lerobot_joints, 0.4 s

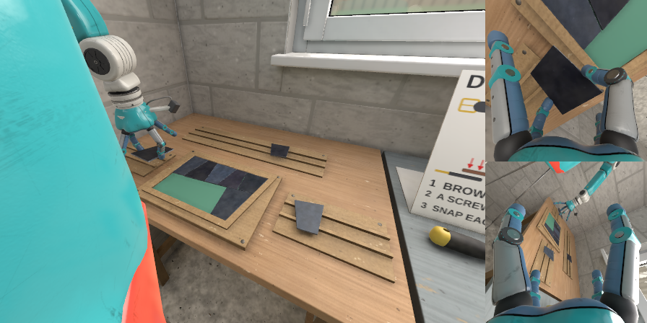R joints 19 27 -18 100 116 -85 2, 335 -90 206, -35 93 -7, 89 36 27, 126, tips 0 -73 123, 72 0 123, 0 72 123, -72 0 123. L joints 11 117 -70 129 -115 25 -23, 174 538 67, 8 4 -100, 46 -89 0, 59, tips 0 36 123, 88 0 115, 0 -36 123, -81 0 119. Torso joints 468. Base. Head 54 34. Camera 128 71 313, 49 67 -57, 81 -59 0
{"right_j1.pos": 19.0, "right_j2.pos": 26.7, "right_j3.pos": -18.2, "right_j4.pos": 100.4, "right_j5.pos": 116.5, "right_j6.pos": -84.6, "right_j7.pos": 1.7, "right_grip.pos": 100, "right_thumb_x.pos": 0.0, "right_thumb_y.pos": -72.6, "right_thumb_z.pos": 123.2, "right_index_x.pos": 72.4, "right_index_y.pos": 0.0, "right_index_z.pos": 123.3, "right_middle_x.pos": 0.0, "right_middle_y.pos": 72.4, "right_middle_z.pos": 123.3, "right_ring_x.pos": -72.4, "right_ring_y.pos": 0.0, "right_ring_z.pos": 123.3, "left_j1.pos": 10.6, "left_j2.pos": 117.1, "left_j3.pos": -70.1, "left_j4.pos": 128.7, "left_j5.pos": -115.4, "left_j6.pos": 25.4, "left_j7.pos": -23.2, "left_grip.pos": 47, "left_thumb_x.pos": 0.0, "left_thumb_y.pos": 36.1, "left_thumb_z.pos": 123.4, "left_index_x.pos": 88.2, "left_index_y.pos": 0.0, "left_index_z.pos": 115.3, "left_middle_x.pos": 0.0, "left_middle_y.pos": -36.4, "left_middle_z.pos": 123.0, "left_ring_x.pos": -81.2, "left_ring_y.pos": 0.0, "left_ring_z.pos": 118.8, "t1.pos": 468.0, "forward.pos": 0.0, "left.pos": 0.0, "turn_left.pos": 0.0, "pan.pos": 53.9, "tilt.pos": 34.4}

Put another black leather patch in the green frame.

{"right_j1.pos": 19.0, "right_j2.pos": 26.7, "right_j3.pos": -18.2, "right_j4.pos": 100.4, "right_j5.pos": 116.5, "right_j6.pos": -84.6, "right_j7.pos": 1.7, "right_grip.pos": 100, "right_thumb_x.pos": 0.0, "right_thumb_y.pos": -72.5, "right_thumb_z.pos": 123.2, "right_index_x.pos": 72.3, "right_index_y.pos": 0.0, "right_index_z.pos": 123.3, "right_middle_x.pos": 0.0, "right_middle_y.pos": 72.3, "right_middle_z.pos": 123.3, "right_ring_x.pos": -72.3, "right_ring_y.pos": 0.0, "right_ring_z.pos": 123.3, "left_j1.pos": 17.3, "left_j2.pos": 102.8, "left_j3.pos": -62.1, "left_j4.pos": 137.8, "left_j5.pos": -120.4, "left_j6.pos": 49.5, "left_j7.pos": -5.0, "left_grip.pos": 35, "left_thumb_x.pos": 0.0, "left_thumb_y.pos": 30.2, "left_thumb_z.pos": 122.3, "left_index_x.pos": 89.1, "left_index_y.pos": 0.0, "left_index_z.pos": 114.6, "left_middle_x.pos": 0.0, "left_middle_y.pos": -28.6, "left_middle_z.pos": 121.6, "left_ring_x.pos": -82.0, "left_ring_y.pos": 0.0, "left_ring_z.pos": 118.6, "t1.pos": 467.9, "forward.pos": -0.1, "left.pos": 0.1, "turn_left.pos": 0.0, "pan.pos": 53.9, "tilt.pos": 34.4}
